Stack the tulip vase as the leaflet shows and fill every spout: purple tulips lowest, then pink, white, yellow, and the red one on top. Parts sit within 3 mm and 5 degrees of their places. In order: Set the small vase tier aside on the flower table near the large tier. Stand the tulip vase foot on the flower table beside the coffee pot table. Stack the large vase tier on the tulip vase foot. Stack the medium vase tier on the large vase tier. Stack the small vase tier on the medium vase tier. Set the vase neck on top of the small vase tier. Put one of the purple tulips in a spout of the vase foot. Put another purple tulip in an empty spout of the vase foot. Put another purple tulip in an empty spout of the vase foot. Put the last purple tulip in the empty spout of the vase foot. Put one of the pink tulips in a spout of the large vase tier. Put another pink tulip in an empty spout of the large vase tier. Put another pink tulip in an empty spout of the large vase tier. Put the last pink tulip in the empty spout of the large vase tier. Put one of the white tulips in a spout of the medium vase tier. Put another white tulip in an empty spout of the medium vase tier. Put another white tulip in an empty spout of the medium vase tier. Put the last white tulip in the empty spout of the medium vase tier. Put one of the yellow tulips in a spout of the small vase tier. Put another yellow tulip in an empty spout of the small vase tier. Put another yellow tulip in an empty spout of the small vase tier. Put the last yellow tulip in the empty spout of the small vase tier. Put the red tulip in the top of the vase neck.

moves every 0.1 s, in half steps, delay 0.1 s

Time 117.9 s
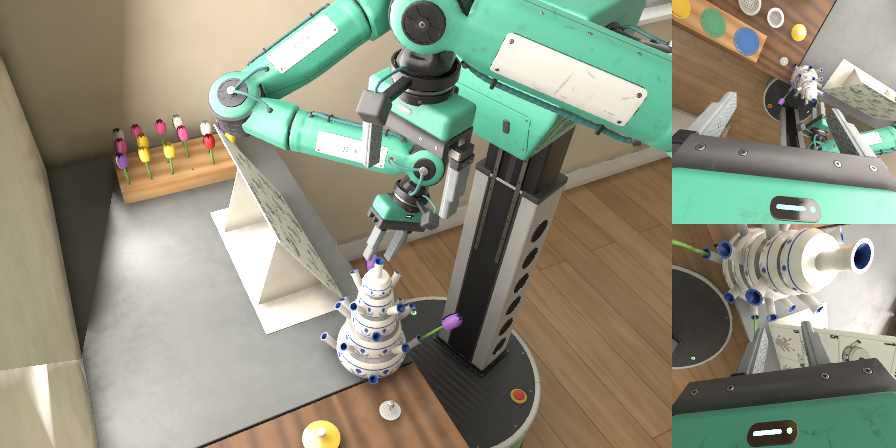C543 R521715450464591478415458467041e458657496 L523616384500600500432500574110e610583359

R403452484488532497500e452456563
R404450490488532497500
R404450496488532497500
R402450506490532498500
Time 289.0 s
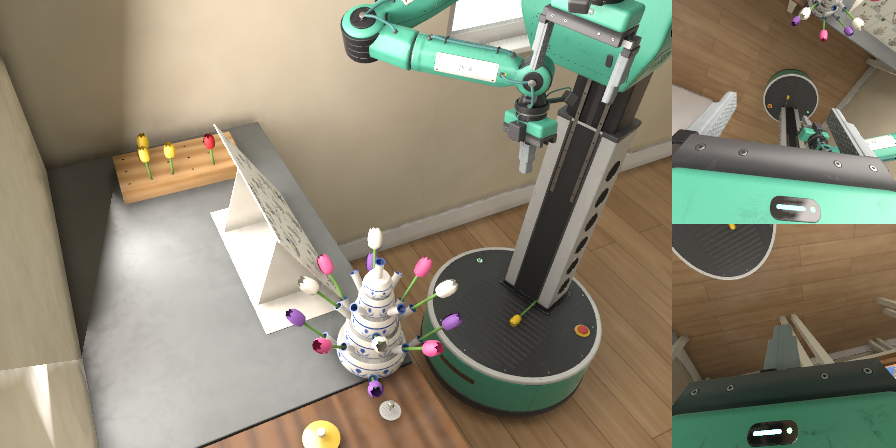C543 R608708509509598482546479414000e519652560 L588616445500600500433500574110e674583419

hold
hold
hold
hold
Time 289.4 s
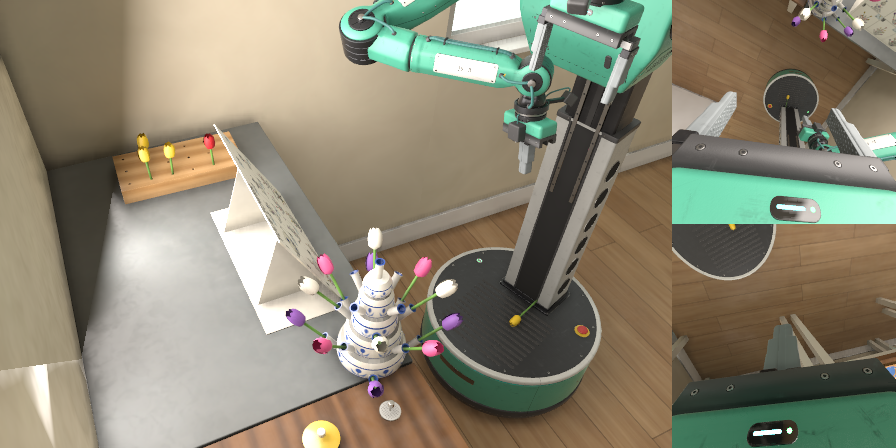C543 R608708510509598481546479414000e519652559 L588616445500600500433500574110e675583419

hold
hold
hold
R503502505 L503502505
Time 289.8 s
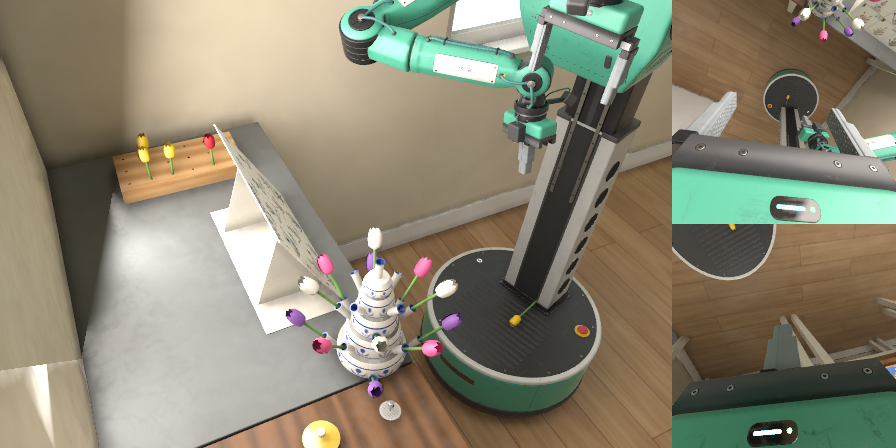C543 R608708509510598482546479414000e519652559 L588616445500600500433500574110e674583419

R501510504e500510502 L503508505e496512499
R500518502e498518502 L502516502e496520501
R500522502e498524502 L500522502e496528501
R500526502e500530502 L500528502e496532501
